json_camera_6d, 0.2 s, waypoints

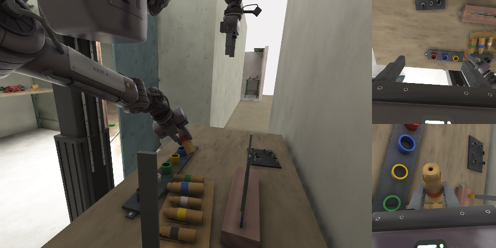R -5 56 680, 49 61 62, 85 -50 -18, 32. L 178 -285 742, -2 96 28, -34 26 -90, 110. Base. Camera 379, 2 -96 -28
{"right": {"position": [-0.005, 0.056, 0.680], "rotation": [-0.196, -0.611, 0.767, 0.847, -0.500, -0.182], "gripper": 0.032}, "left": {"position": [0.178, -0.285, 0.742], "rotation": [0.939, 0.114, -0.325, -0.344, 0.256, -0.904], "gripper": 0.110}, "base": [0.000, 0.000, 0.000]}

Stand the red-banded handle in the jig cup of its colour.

{"right": {"position": [-0.003, 0.047, 0.718], "rotation": [-0.105, -0.721, 0.685, 0.870, -0.400, -0.287], "gripper": 0.000}, "left": {"position": [0.177, -0.285, 0.742], "rotation": [0.939, 0.113, -0.325, -0.344, 0.256, -0.903], "gripper": 0.110}, "base": [0.000, 0.000, 0.000]}
